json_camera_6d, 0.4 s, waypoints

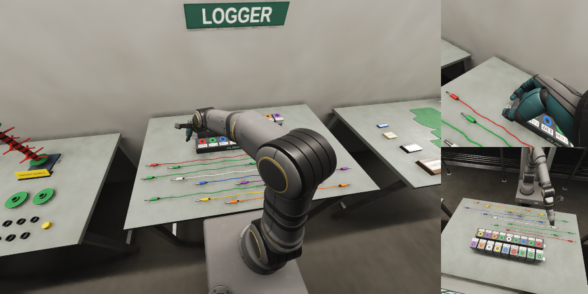R -146 -46 661, -39 66 63, -14 -73 67, 12, tips 13 22 104, 13 56 105, 5 37 63. Base. Camera 1545, 0 -64 -77
{"arm": {"position": [-0.146, -0.046, 0.661], "rotation": [-0.907, -0.174, -0.383, -0.145, -0.726, 0.672], "gripper": 0.012, "thumb": [0.013, 0.022, 0.104], "index": [0.013, 0.056, 0.105], "middle": [0.005, 0.037, 0.063]}, "base": [0.000, 0.000, 0.000]}

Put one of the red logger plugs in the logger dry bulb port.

{"arm": {"position": [-0.273, 0.041, 0.762], "rotation": [-0.733, -0.404, -0.548, -0.145, -0.693, 0.706], "gripper": 0.013, "thumb": [0.012, 0.021, 0.105], "index": [0.013, 0.057, 0.105], "middle": [0.005, 0.037, 0.062]}, "base": [0.000, 0.000, 0.000]}
